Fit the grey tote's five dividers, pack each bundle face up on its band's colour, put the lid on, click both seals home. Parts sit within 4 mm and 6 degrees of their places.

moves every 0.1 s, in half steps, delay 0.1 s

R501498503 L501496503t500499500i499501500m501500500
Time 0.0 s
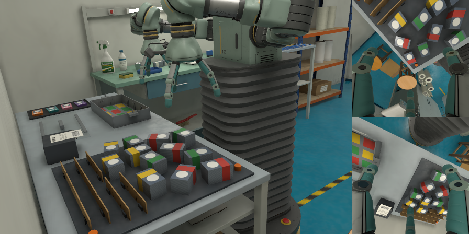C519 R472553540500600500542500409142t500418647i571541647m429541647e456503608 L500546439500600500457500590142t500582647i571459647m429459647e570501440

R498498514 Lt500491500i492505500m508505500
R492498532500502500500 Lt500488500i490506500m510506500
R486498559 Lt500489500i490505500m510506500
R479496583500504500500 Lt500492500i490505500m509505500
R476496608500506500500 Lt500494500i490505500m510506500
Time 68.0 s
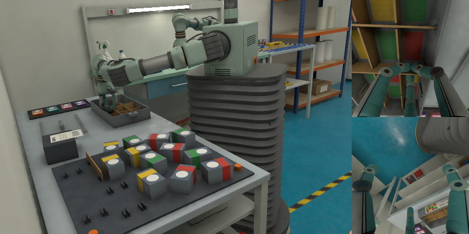C519 R501564669500600500445499417142t500418647i571541647m429541647e551516718 L402603601498600504455503411006t500511645i508497645m489493647e438546537

Lt500502501i503498501m499499500
L501496498t500502501i503498501
L501480498i502498501
L503462495t500502500i503497501m499500500
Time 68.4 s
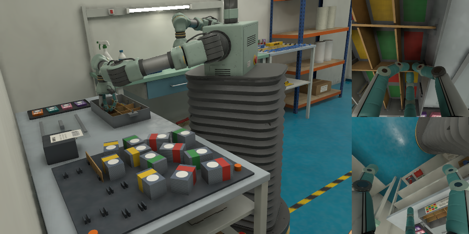C519 R501564669500600500445499417142t500418647i571541647m429541647e551516718 L401603601498600504455503411011t500513646i511495646m488492646e438546537

L505442474500498500500
L511434448500496500500t500502500
L515442410500492500500
L520460381500490500500m499499500
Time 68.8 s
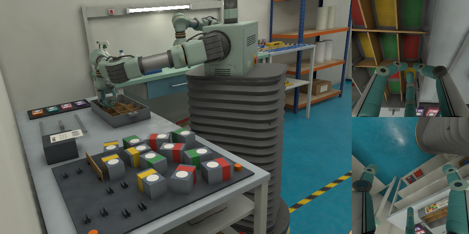C519 R501564669500600500445499417142t500418647i571541647m429541647e551516718 L402597599498600504456503410015t500515646i513492646m487492646e438543534

L522478362498488499500
L523490354498488499500t500501500i501499500m499499500
L524496353499486497500
L525496351499486497500t500502500i501499500m499500500
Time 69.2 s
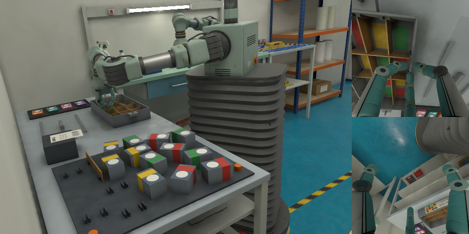C519 R501564669500600500445499417142t500418647i571541647m429541647e551516718 L405592577498600504462503408017t500516646i514492646m486491646e440540516

L525496351499484497500
L525496351498484499500i501499500m499500500
L524496353498484499500
L524498353498484499500i501500500m499499500
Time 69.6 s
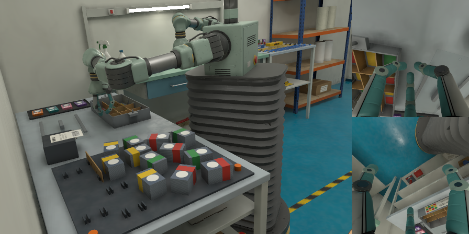C519 R501564669500600500445499417142t500418647i571541647m429541647e551516718 L408592554498600503470503405019t500518646i515491646m485491646e447540496

L523498354498484499500i501500500
L526498353496484498500t500501500m498499500
L524496353496484498500
L526496353498482499500t500502500i501499500
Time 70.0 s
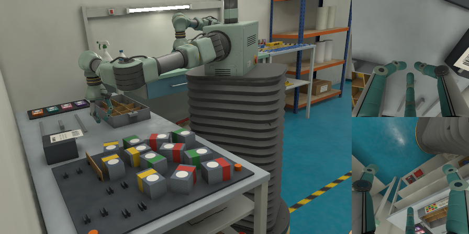C519 R501564669500600500445500417142t500418647i571541647m429541647e551516718 L410592534498600503477502403021t500518646i516491647m484491646e457537479

L524496353498482499500
L524496353498482499500
L524496353498484499500
L526496353498484499500
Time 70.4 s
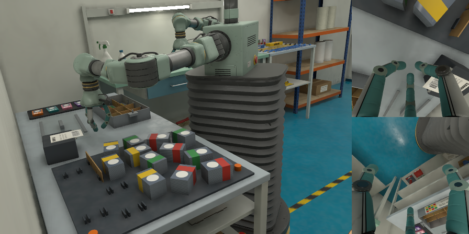C519 R501564669500600500445500417142t500418647i571541647m429541647e551516718 L413592508499600501487501401023t500520646i517490647m483490646e469533466

L525496355498486499500
L526496353498486499500
L524496353498486499500
L523498354498486499500
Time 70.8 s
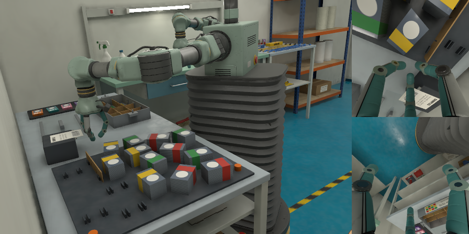C519 R501564669500600500445500417142t500418647i571541647m429541647e551516718 L416592489499600501494501400024t500520646i517490647m483490646e480528458

L523502365498488499500
L521506379
L517518411498494499500
L513526440
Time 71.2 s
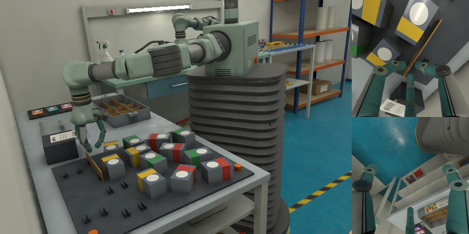C519 R501564669500600500445500417142t500418647i571541647m429541647e551516718 L419593465500600500501500400024t500520646i517490647m483490646e488525454

L507522470
L504512486500498500500
hold
hold
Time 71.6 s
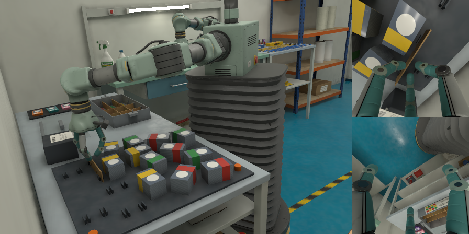C519 R501564669500600500445500417142t500418647i571541647m429541647e551516718 L420596460500600500502500400024t500520646i517490647m483490646e489524454

hold
hold
hold
L503496503
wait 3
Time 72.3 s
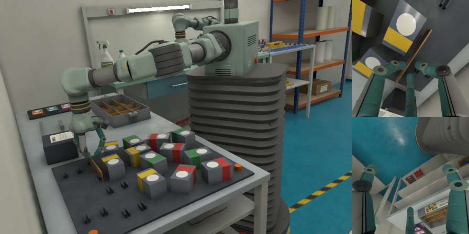C519 R501564669500600500445500417142t500418647i571541647m429541647e551516718 L420596460500600500503500400024t500520646i517490647m483490646e489524454

L504504502
L504514502
L504524502
L502532501
L502532501
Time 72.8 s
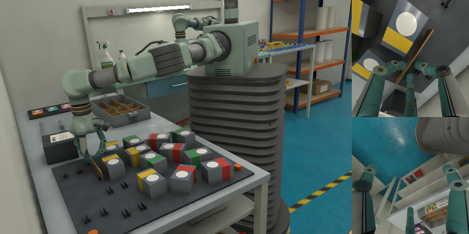C519 R501564669500600500445500417142t500418647i571541647m429541647e551516718 L420599460500600500502500400024t500520646i517490647m483490646e489524454

L502530501t500497500i497502500m503502500
L502522501499500502500t500496500i496503500m504502500
L504514502t500496500i496503500
Lt500496500i496503500m504502500
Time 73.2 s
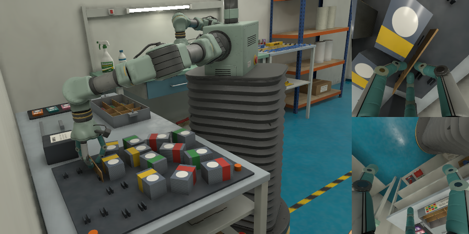C519 R501564669500600500445500417142t500418647i571541647m429541647e551516718 L420604460500600500502500400017t500517646i514492647m486492646e488525454

Lt500496500i495502500m504502500
Lt500496500i495502500m504502500
Lt500496500i495503500m504502500
Lt500496500i499501499m504503500
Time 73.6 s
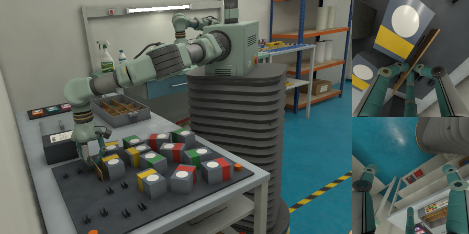C519 R501564669500600500445500417142t500418647i571541647m429541647e551516718 L420604460500600500503500400008t500512646i510494647m489494647e488525454

Lt500496500i500500499m499500500
Lt500495500m499499500
Lt500498499i495503498m505502498
Lt500492495i486509492m514508492
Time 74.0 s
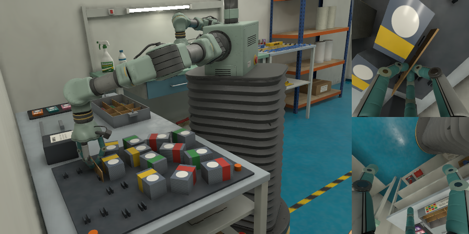C519 R501564669500600500445500417142t500418647i571541647m429541647e551516718 L420604460500600500502500400006t500509647i510493647m490494647e488525454

Lt500486491i478513486m521512486
Lt500483489i477514483m520511485
Lt500484490m519509486
L502494501m520510486
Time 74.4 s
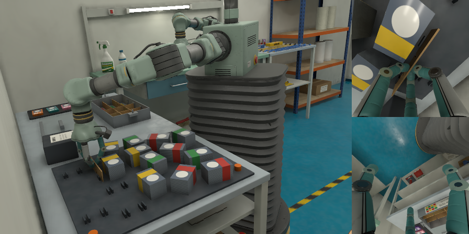C519 R501564669500600500445500417142t500418647i571541647m429541647e551516718 L420604460500600500502500400000t500507645i508495646m494498645e488525454

L502478501t500485491
L501458503500502500500
L501432518500506500500
L498414539500512500500m520510485
L493410572500520500500
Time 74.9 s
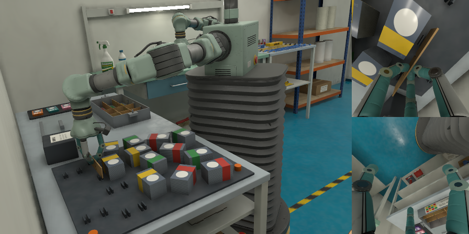C519 R501564669500600500445500417142t500418647i571541647m429541647e551516718 L420600460500600500502500400000t500507645i508495646m494498645e488525454

L488414602500526500500
L485430628502530501500
L483446642503534499500
L484462649503536499500
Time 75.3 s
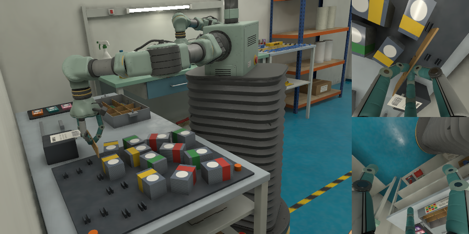C519 R501564669500600500445500417142t500418647i571541647m429541647e551516718 L418587473500600500490500401000t500507645i508495646m494498645e486524455

L482476653503538499500
L483486655503540499500
L483492655502542501500e412536561
L482494657502544501500e410532571
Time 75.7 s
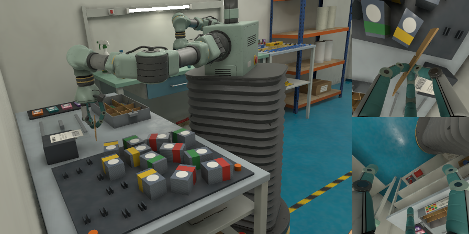C519 R501564669500600500445500417142t500418647i571541647m429541647e551516718 L415583496501600501471501404000t500507645i508495646m494498645e476530461

L482494657502544501500
L482496657503546499500
L483496655503546499500
L481496654503546499500
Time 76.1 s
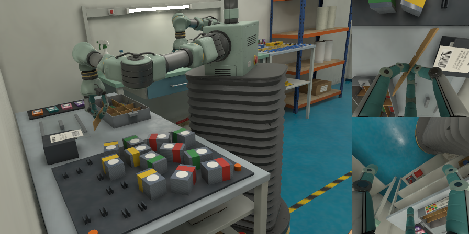C519 R501564669500600500445500417142t500418647i571541647m429541647e551516718 L413583517501600502452502412000t500507645i508495646m494498645e463534472

L481496654503546499500
L481496654503548499500
L483498655501548498500
L483496655501548498500
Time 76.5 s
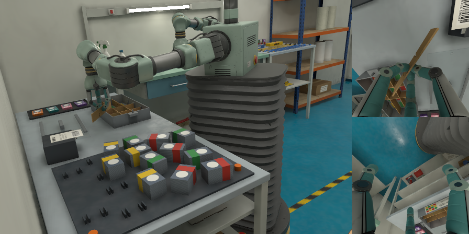C519 R501564669500600500445500417142t500418647i571541647m429541647e551516718 L410583544503600503430504429000t500507645i508495646m494498645e451537488

L482496657500546500500
L482496657502544501500
L483496655502544501500
L483496655503544499500
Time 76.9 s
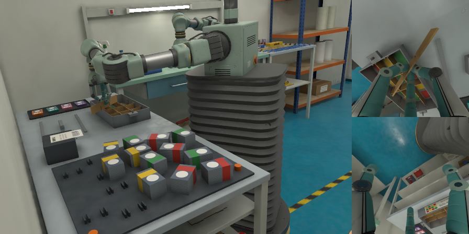C519 R501564669500600500445500417142t500418647i571541647m429541647e551516718 L407583568504600502414505449000t500507645i508495646m494498645e441536508

L483496655503542499500
L481496654501540498500
L481498654500538500500
L481498654500536500500
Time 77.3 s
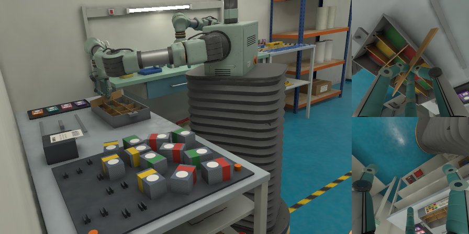C519 R501564669500600500445500417142t500418647i571541647m429541647e551516718 L405582592506600502405506469000t500507645i508495646m494498645e437534531

L483498651502534501500
L486500635502528501500
L488502616502524501500
L491510591502518501500
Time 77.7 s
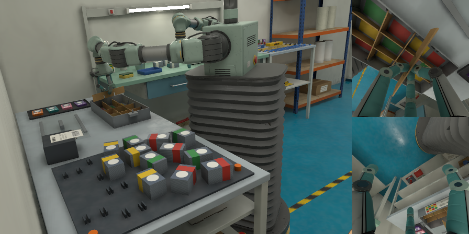C519 R501564669500600500445500417142t500418647i571541647m429541647e551516718 L402583615507600500401507487000t500507645i508495646m494498645e439530558

L495522564502514501500
L498528539
hold
L501512503499502502500
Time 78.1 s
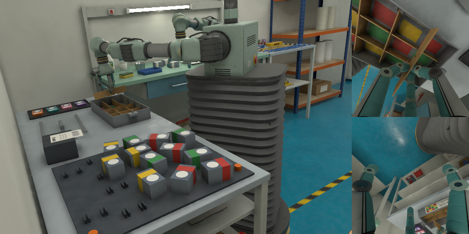C519 R502564670500600500445499417142t500418647i571541647m429541647e551516718 L401585628507600500400507496000t500507645i508495646m494498645e446529577

L503502497
hold
hold
hold
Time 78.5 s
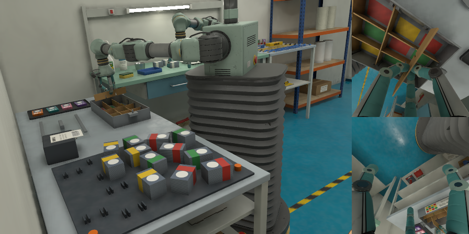C519 R502564669500600500445499417142t500418647i571541647m429541647e551516718 L400587629507600500400507497000t500507645i508495646m494498645e448529581

L507508490501502498500
L508516488500504496500
L508524488
L509522491
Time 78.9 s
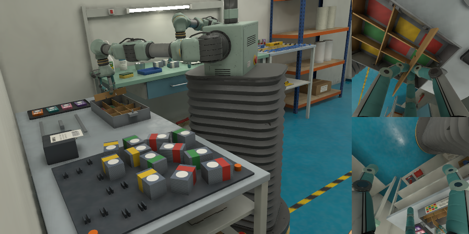C519 R502564669500600500445499417142t500418647i571541647m429541647e551516718 L400588629507600500400507498000t500507645i508495646m494498645e449530581

L504516491
L502510490e523504537
L501504489e526498543
L504502491499500502500e518500528
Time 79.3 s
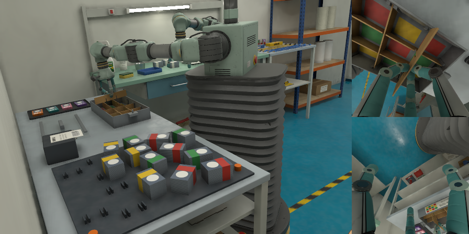C519 R502564669500600500445499417142t500418647i571541647m429541647e551516718 L400592628509600499400509499000t500507645i508495646m494498645e451531585

L506504492498500504500e496508494
L508508493497500505500
L510512493494500508500
L511514494495500511500
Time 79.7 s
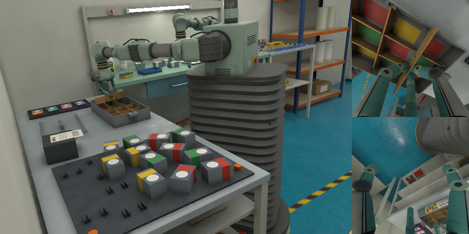C519 R502564670500600499445499417142t500418647i571541647m429541647e551516718 L400593629508600499400508499000t500507645i508494646m494498645e452531587

L511518494
L511524496
L509532495
L506536496500500500500
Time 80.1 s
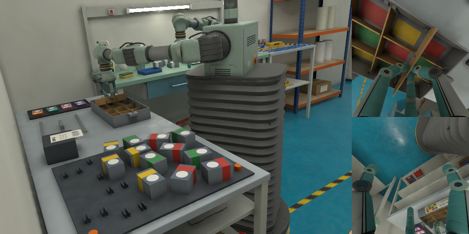C519 R502564669500600500445499417142t500418647i571541647m429541647e551516718 L400596628503600496400503499000t500507645i508495646m494498645e447534579

L506538496
L506534496
L506526496
L506518496
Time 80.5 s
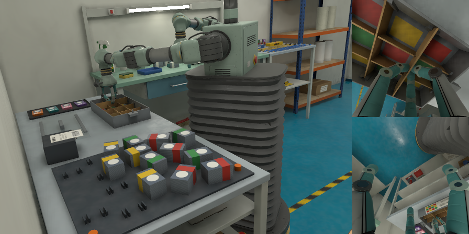C519 R502564669500600500445499417142t500418647i571541647m429541647e551516718 L400601628503600496400503499000t500507645i508495646m494498645e448538580

L506510496
L505504494
hold
L505498494
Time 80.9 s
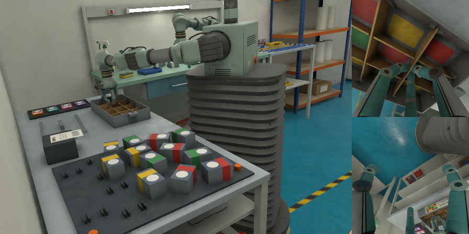C519 R502564669500600500445499417142t500418647i571541647m429541647e551516718 L401604629503600496400503499000t500507645i508495646m494498645e449539581

hold
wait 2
Lt500488493i483511488m515508489
Lt500496498i494504497m505503497
Lt500501500i501500500m499500500
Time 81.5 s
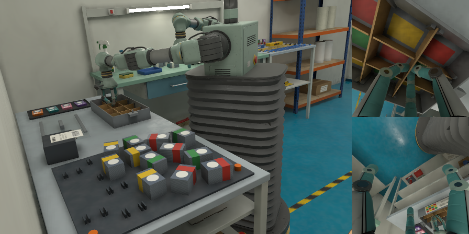C519 R502564669500600500445499417142t500418647i571541647m429541647e551516718 L401604629503600496400503499000t500507645i508495646m494498645e449539581

Lt500502500i502499500m498499500
Lt500503500i502499500m498498500
Li502498499m497498499
Lt500502500m498498500
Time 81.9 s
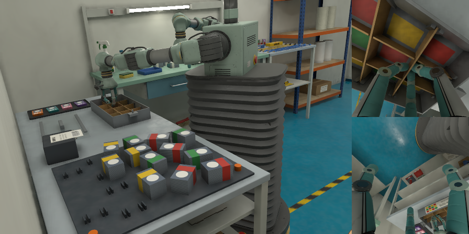C519 R502564669500600500445499417142t500418647i571541647m429541647e551516718 L401604629503600496400503499005t500510646i511493647m492497645e449539581

hold
L506494496m498498501
L506478496
L505460494t500503500i502499501m494496502
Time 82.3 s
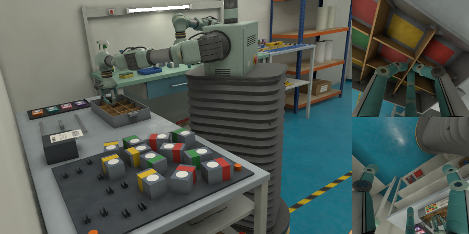C519 R502564669500600500445499417142t500418647i571541647m429541647e551516718 L400604629503600496400503499009t500512646i512492646m491496644e449539581

L510440478500498500500t500504500m494496501
L518430462500496500500m496497501
L527432437500492500500t500505501i504499500m496497501
L536442413500490500500
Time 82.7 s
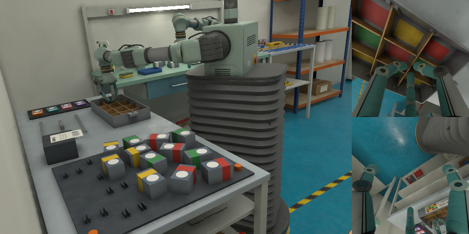C519 R502564670500600499445499417142t500418647i571541647m429541647e551516718 L401596626503600496400503498017t500516646i514491647m485492646e446536575

L545456393502488501500t500505501i505498500m496497501
L553468377503488499500t500504500
L558480366503486499500t500504500i504498500m496497500
L559490360501484498500t500504500i503498500
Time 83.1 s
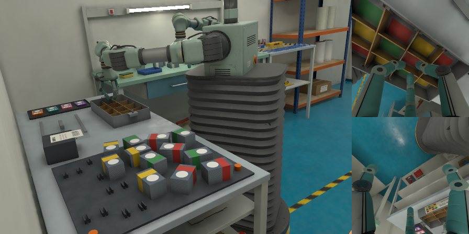C519 R502564669500600499445499417142t500418647i571541647m429541647e551516718 L407589611502600497400502491027t500522647i519489647m481489647e438534552

L560496356500482500500t500504500i503498500m496498500e505524346
L560498356500482500500t500504500i504498500m496498500
L560498356500482500500t500504500i504498500m496498500
L560498356500482500500t500504500i504498500m496498500
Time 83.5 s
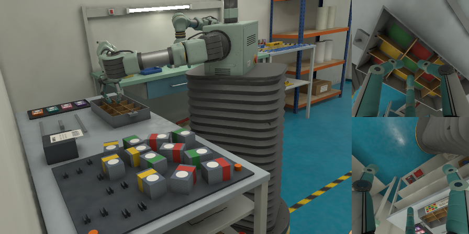C519 R501564669500600499445499417142t500418647i571541647m429541647e551516718 L416589589502600498402502482037t500527647i523487647m477487647e437537527

L560498356500480500500t500504500i504498500m496498500
L560498356500480500500t500504500i504497500m496498500
L559498358500480500500t500504500m497498500
L559498358500480500500t500504500i504497500m496497500
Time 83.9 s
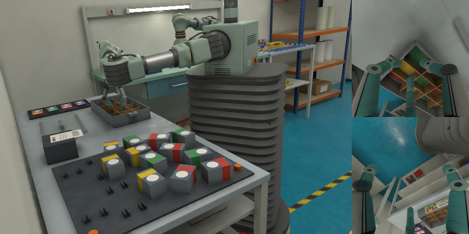C519 R501564669500600500445499417142t500418647i571541647m429541647e551516718 L423589569502600498404501474046t500531647i527485647m473485647e443538504

L561498359500480500500t500504500
L559496358502480501500t500504500i504498500m496497500
L561496359502480501500t500504500i504498500m496498500
L559496358500480500500t500504500i504498500m496498500
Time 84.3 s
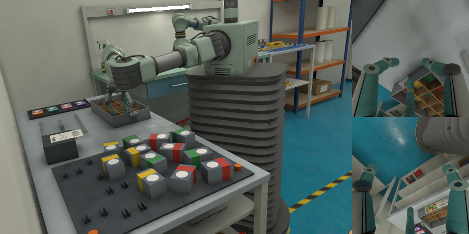C519 R501564669500600500445499417142t500418647i571541647m429541647e551516718 L432589545501600499407501462057t500537647i531482647m468482647e455537482

L561496359499480502500t500504500i504498500m497498500
L559498358499482502500t500505500i504498500m496498500
L561496359499482502500i504498500m496498500
L559496358500484500500t500504500i504497500m495497500e639442419
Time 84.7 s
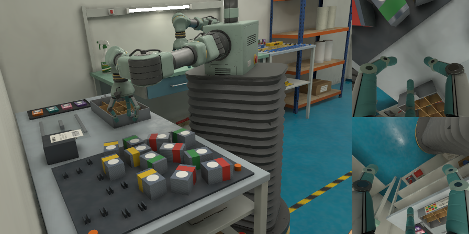C519 R501564669500600500445500417142t500418647i571541647m429541647e551516718 L441589523501600500412500453068t500542647i536479647m464479647e473531463

L559498362500486500500t500504500i504498500
L556502370500486500500t500504500i504498500m496498500
L550508387t500504500i504498500m497498500
L538518414500492500500
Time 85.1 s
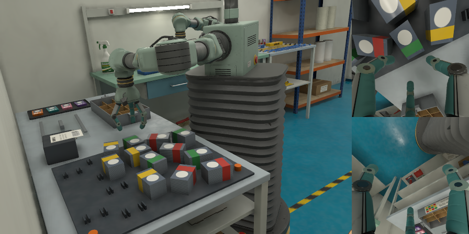C519 R501564669500600500445500417142t500418647i571541647m429541647e551516718 L449589501500600500416500446078t500547647i540477647m460477647e494522451

L526526444
L513522471499496502500
hold
Lm499500500
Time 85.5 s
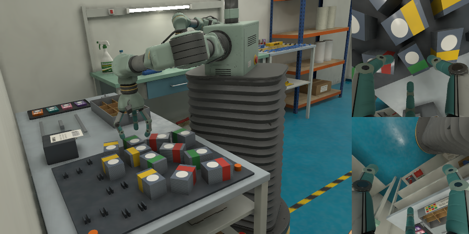C519 R501564669500600500445500417142t500418647i571541647m429541647e551516718 L452593492500600500417500444081t500549647i542476647m458476647e505518448

hold
L502498501500500500500
hold
L502498501
hold
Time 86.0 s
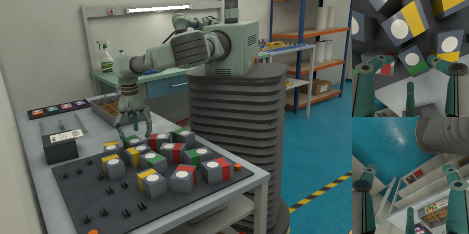C519 R501564669500600500445500417142t500418647i571541647m429541647e551516718 L452594492500600500418500443082t500549647i542476647m458476647e505518448

L501504503
L498514504
L498524504
L499530502
L502532501
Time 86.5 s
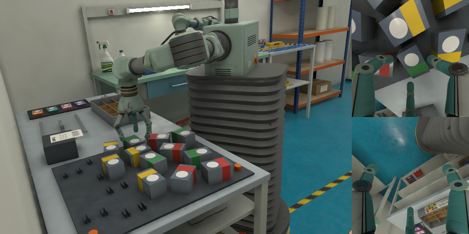C519 R501564669500600500445500417142t500418647i571541647m429541647e551516718 L452595492500600500417500443082t500549647i542476647m458476647e504518448

L502528501t500495500i496502500m504502500
L502520501t500488500i490506500m510506500
L502512501t500488500i490506500m510506500
Lt500488500i489506500m511506500
